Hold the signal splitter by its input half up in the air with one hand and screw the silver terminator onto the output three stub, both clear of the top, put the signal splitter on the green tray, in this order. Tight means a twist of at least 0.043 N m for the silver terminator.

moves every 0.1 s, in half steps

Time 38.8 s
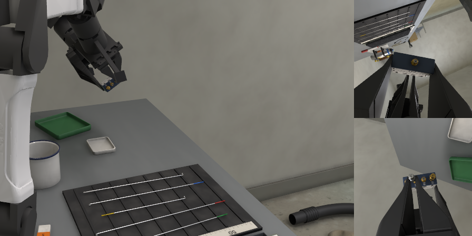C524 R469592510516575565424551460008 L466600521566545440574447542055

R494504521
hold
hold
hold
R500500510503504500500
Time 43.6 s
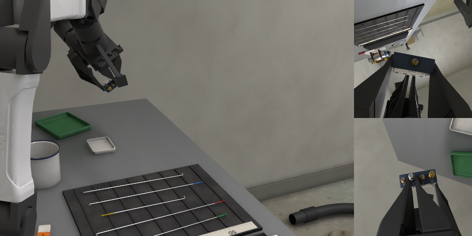C524 R468594514512572568423550460008 L466600523568546443573448544055

R492496527
R494498534
R491500538
R490498540
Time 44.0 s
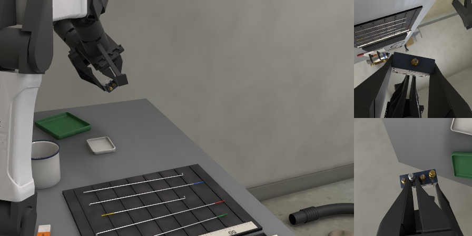C524 R468594516513573567423549460008 L466601524568547444572448545055

R488498536
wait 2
R491494518
R496492505
R500490493
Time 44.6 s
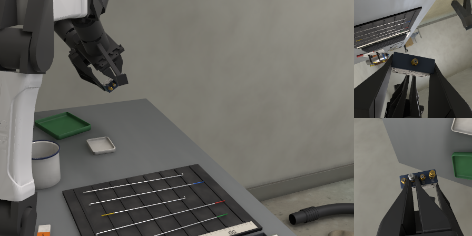C524 R468594516513573567423550460008 L466601524569547445572448545055

R501488486
R502488484
R505490484
R505490486
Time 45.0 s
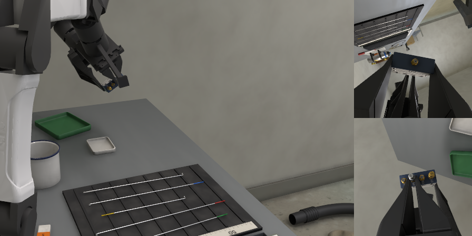C524 R469593513511572568423550460008 L466600523568546443573448545055

R507490488
R503488492
hold
hold
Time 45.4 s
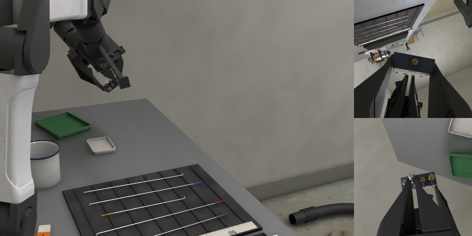C524 R469593512511572568423549460008 L466600523568546443573448544055

hold
R500488500504498501500
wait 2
R500486500506498499500
hold
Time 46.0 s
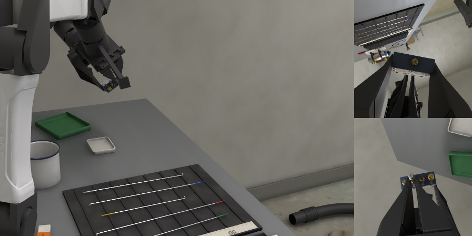C524 R469593512510572569423549460008 L466600523568546443573448544055

hold
hold
R499492502504500501500
R498492503508500503500
R498494506
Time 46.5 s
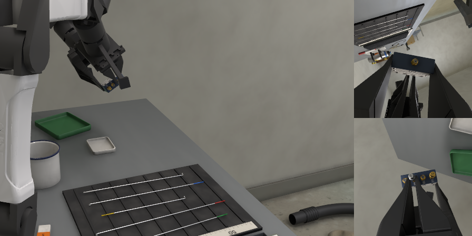C524 R469593513509571570422549461008 L466600523568546443573448544055

R498496506508498503500
R497496508508498503500
R496496509
R495496514
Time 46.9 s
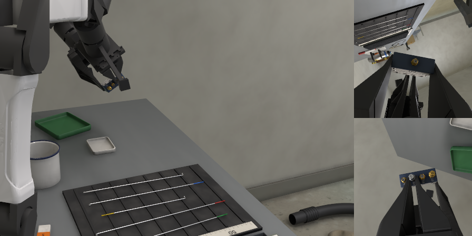C524 R468593514508569572422549461008 L466600522568546443573448544055

R494496521504500501500
R494498528
R490500536
R486500542
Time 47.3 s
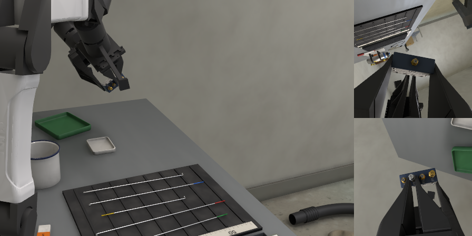C524 R468594515509570571422549462008 L466601524568547444572448545055

R483500545
R483498542
hold
hold
R487492520
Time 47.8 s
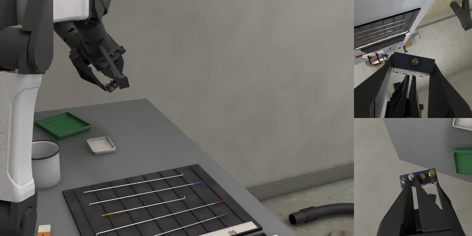C524 R468594516510571570422549462008 L466601524569548446572447546055

R495490504
R498488493
R498488486
R499488484
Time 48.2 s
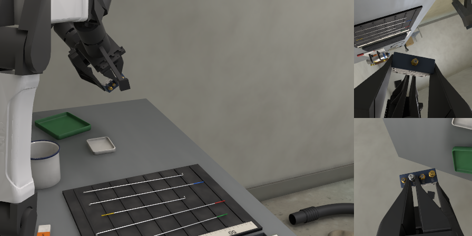C524 R469593515509569572422549462008 L466601523568547444573448545055

R503490487
R504490488
R507492488
hold
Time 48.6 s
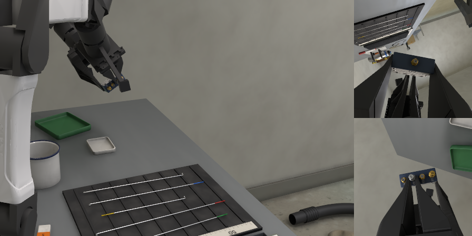C524 R468593514507568573422549461008 L466600522567546442573448544055

hold
R507494488
hold
R508494486
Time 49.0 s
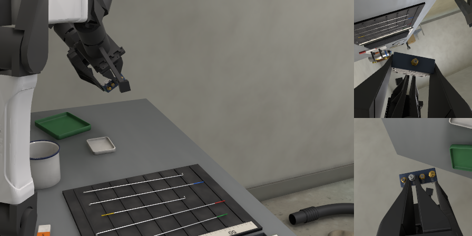C524 R468593513507568573422549461008 L466600522567546442573448544055

R509494484
hold
hold
hold
R511494486
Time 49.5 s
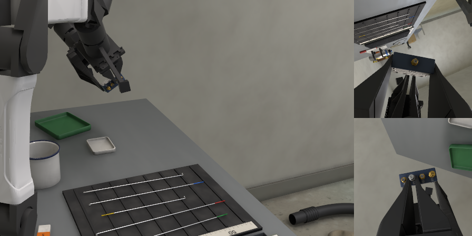C524 R468593513506568573422549461008 L466600522567546441574448544055

R511494483
R511494483
R512496481
hold
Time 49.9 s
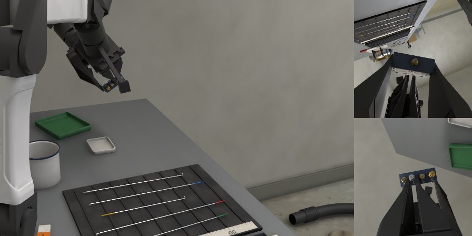C524 R468593512506567574422549461008 L466600521567545441574449544055

hold
R512496484498502496508
hold
hold
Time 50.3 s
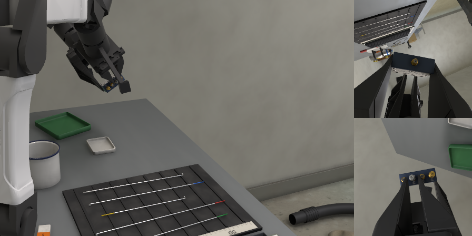C524 R468593512506568574422549461015 L466600521567545441574448544055

hold
hold
hold
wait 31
R504494488500500500500
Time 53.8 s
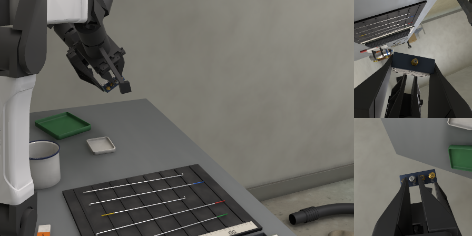C524 R468593512506568573422549461016 L466600521567545441574448544055

R501494488
R502494484
R505494481501496498500
R505492486511480489500
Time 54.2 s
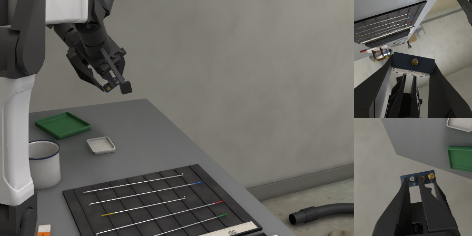C524 R469593510505568574423549460016 L466600521567545441574448544055

R505490494524462475500
R504490495540442460500
R503490492549430449500
R502490491558428441500
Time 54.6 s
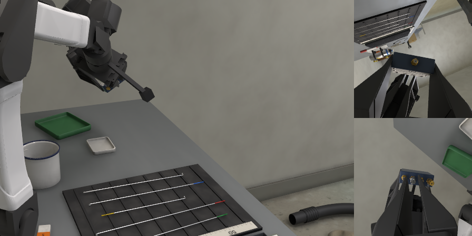C524 R470592509489548587456576452016 L466600521567545441574448544055

R499492494563432437500
R497504498563440435500
R498512499557450433500
R497514500543464437500
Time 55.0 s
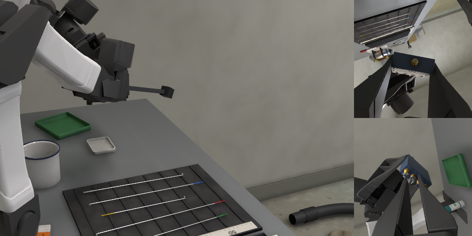C524 R470592510471521593508598480016 L466600521567545441574448544055

R499514502526478447500
R498514499513488467500
hold
hold
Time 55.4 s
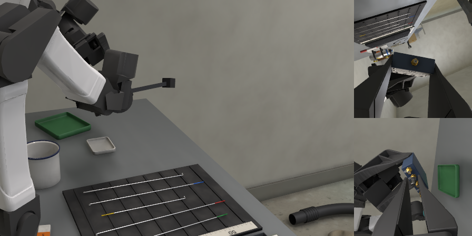C524 R470592510468519593528596490016 L466600521567545441574448544055

R501514498497500500500
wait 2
R494500501497496500500
R486488502496494502497
R489484501496494502500
R492482501499496502497
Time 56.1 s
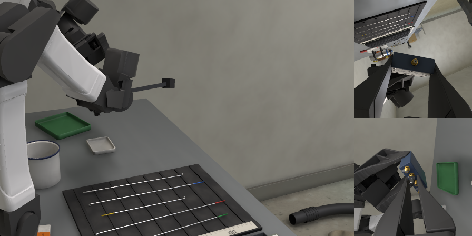C524 R468593510466521592526596488013 L466600521567545441574449544055

R492482501
R493486502500498503497
R496486502493504525500
R497486500483512552500
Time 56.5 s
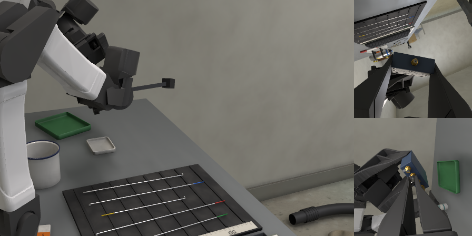C524 R468592510465521591521597486007 L466600521567546441574449544055

R497486500472518579500
R497488500465522599500
R500496500459524610500
R502502501456526613500
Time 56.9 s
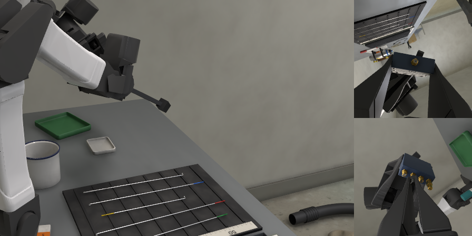C524 R469593510466521592462586466007 L466600521567546441574449544055

R500504503455526614500
R500502503457524616500
R500502503457524616500
R500502503457524616500
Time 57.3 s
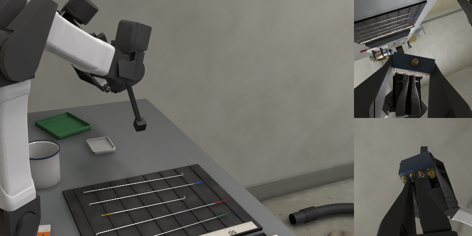C524 R469593510465521591412526461007 L466600521567546441574449544055

R502502504456526613500
R502500504456526613500
R504498505459526612500
R504498505460524611500
